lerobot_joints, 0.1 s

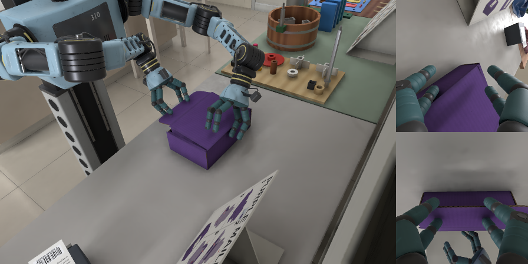R joints 98 -8 -109 113 61 -90 39, 353 81 889, 59 -4 -81, 7 100 0, 66, tips 19 -41 131, 19 40 131, -19 41 132, -19 -41 132. L joints 66 33 -69 74 -74 63 -87, 569 44 903, 5 -71 -70, -45 -64 62, 76, tips 19 46 131, 19 -47 131, -19 -46 131, -19 46 131. Torso joints 662. Base. Camera 917 -492 1486, -47 57 -67, 81 58 -8
{"right_j1.pos": 98.2, "right_j2.pos": -8.0, "right_j3.pos": -108.8, "right_j4.pos": 112.9, "right_j5.pos": 60.5, "right_j6.pos": -90.3, "right_j7.pos": 39.4, "right_grip.pos": 59, "right_thumb_x.pos": 18.7, "right_thumb_y.pos": -41.4, "right_thumb_z.pos": 131.1, "right_index_x.pos": 18.6, "right_index_y.pos": 40.5, "right_index_z.pos": 131.4, "right_middle_x.pos": -18.6, "right_middle_y.pos": 41.0, "right_middle_z.pos": 131.7, "right_ring_x.pos": -18.6, "right_ring_y.pos": -40.8, "right_ring_z.pos": 131.5, "left_j1.pos": 66.1, "left_j2.pos": 32.9, "left_j3.pos": -68.7, "left_j4.pos": 74.2, "left_j5.pos": -74.3, "left_j6.pos": 63.4, "left_j7.pos": -86.9, "left_grip.pos": 68, "left_thumb_x.pos": 19.0, "left_thumb_y.pos": 45.8, "left_thumb_z.pos": 131.3, "left_index_x.pos": 18.6, "left_index_y.pos": -46.6, "left_index_z.pos": 130.9, "left_middle_x.pos": -18.6, "left_middle_y.pos": -46.3, "left_middle_z.pos": 131.4, "left_ring_x.pos": -18.6, "left_ring_y.pos": 46.1, "left_ring_z.pos": 131.3, "t1.pos": 661.6, "forward.pos": 0.0, "left.pos": 0.0, "turn_left.pos": 0.0}

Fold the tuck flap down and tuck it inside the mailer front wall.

{"right_j1.pos": 100.6, "right_j2.pos": -6.4, "right_j3.pos": -106.2, "right_j4.pos": 113.0, "right_j5.pos": 62.4, "right_j6.pos": -91.3, "right_j7.pos": 36.6, "right_grip.pos": 59, "right_thumb_x.pos": 18.2, "right_thumb_y.pos": -41.0, "right_thumb_z.pos": 131.3, "right_index_x.pos": 18.6, "right_index_y.pos": 40.6, "right_index_z.pos": 131.4, "right_middle_x.pos": -18.6, "right_middle_y.pos": 41.1, "right_middle_z.pos": 130.7, "right_ring_x.pos": -18.6, "right_ring_y.pos": -41.5, "right_ring_z.pos": 130.8, "left_j1.pos": 66.0, "left_j2.pos": 32.9, "left_j3.pos": -68.7, "left_j4.pos": 74.1, "left_j5.pos": -74.3, "left_j6.pos": 63.3, "left_j7.pos": -86.9, "left_grip.pos": 68, "left_thumb_x.pos": 19.0, "left_thumb_y.pos": 45.2, "left_thumb_z.pos": 131.2, "left_index_x.pos": 18.6, "left_index_y.pos": -46.8, "left_index_z.pos": 131.1, "left_middle_x.pos": -18.6, "left_middle_y.pos": -46.1, "left_middle_z.pos": 131.2, "left_ring_x.pos": -18.6, "left_ring_y.pos": 46.1, "left_ring_z.pos": 131.3, "t1.pos": 661.5, "forward.pos": 0.0, "left.pos": 0.0, "turn_left.pos": 0.0}
